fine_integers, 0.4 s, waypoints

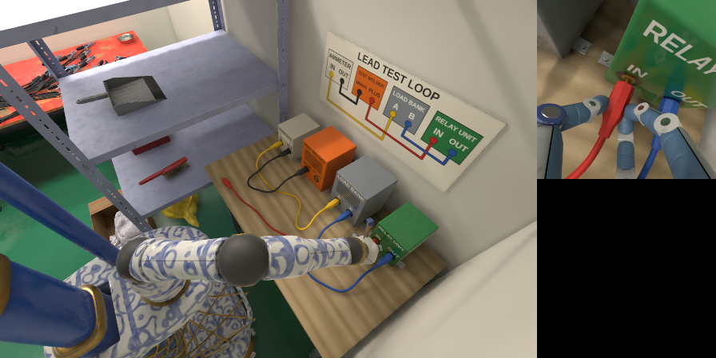R 684 -263 861, 61 0 -79, -1 -100 0, 10, tips 0 -30 145, 4 2 147, -5 2 147. Base. Camera 247 -379 1708, 29 54 -79, 85 -52 -5
68390,-26280,86144,-29734,186,-10122,1028,0,-2966,14534,439,173,14692,-476,163,14693,0,0,0

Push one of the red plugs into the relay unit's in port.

70464,-26250,86144,-29732,177,-10157,4178,0,457,12683,-3600,-2057,10015,3536,-2042,10100,-36,4,-7
